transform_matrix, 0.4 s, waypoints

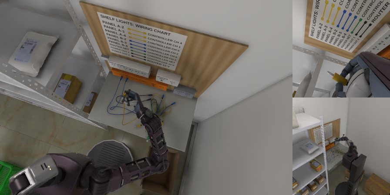R 453 -132 1291, -6 97 23, 94 13 -31, 2, tips 14 28 90, 15 47 91, 5 38 54, -9 36 48, -18 35 44. Base. Camera 250 -314 1977, 31 10 -94, 31 -95 1
matrix: 0.333 0.941 -0.061 0.453 -0.194 0.132 0.972 -0.132 0.923 -0.312 0.226 1.291; gripper: 0.002; thumb: 0.014 0.028 0.090; index: 0.015 0.047 0.091; middle: 0.005 0.038 0.054; ring: -0.009 0.036 0.048; little: -0.018 0.035 0.044
base: 0.000 0.000 0.000

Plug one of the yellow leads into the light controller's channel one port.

matrix: 0.672 0.715 -0.190 0.405 0.044 0.217 0.975 -0.055 0.739 -0.664 0.115 1.184; gripper: 0.000; thumb: 0.015 0.033 0.088; index: 0.016 0.044 0.090; ring: -0.009 0.035 0.048
